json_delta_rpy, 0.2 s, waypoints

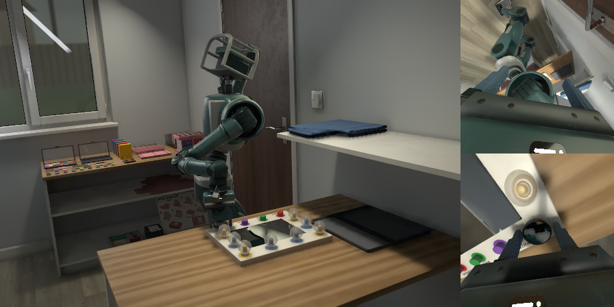R -104 -480 48, -1 0 -100, -100 1 1, 63. L 101 362 418, 14 -57 -81, 84 -37 40, 110. Base. Camera -255 -1894 618, 14 97 -21, 99 -15 -6

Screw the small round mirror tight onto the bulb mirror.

{"right": {"position": {"x": 0.1, "y": 0.4, "z": -0.1}, "rotation": {"roll": 0.3, "pitch": -0.1, "yaw": 27.5}}, "left": {"position": {"x": 0.0, "y": 0.0, "z": -0.2}}, "base": {"forward": 0.1, "left": 0.1, "turn_left": 0.0}}
